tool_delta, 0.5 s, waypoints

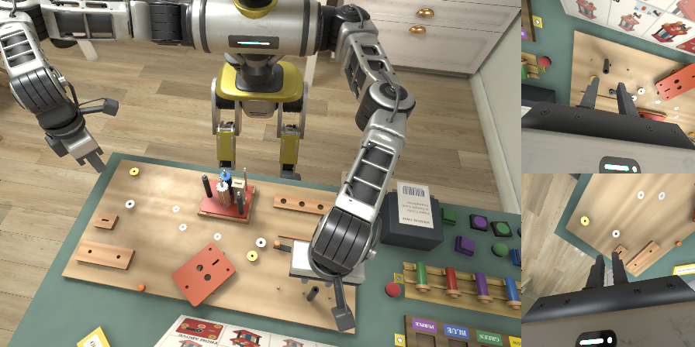R -357 558 381, 0 100 0, 66 0 -75, 15. L 102 583 142, 0 100 0, -99 0 14, 32. Base. Camera 742, 0 84 54, 100 0 0

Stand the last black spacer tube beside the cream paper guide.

L507492529500501481500 B500500500
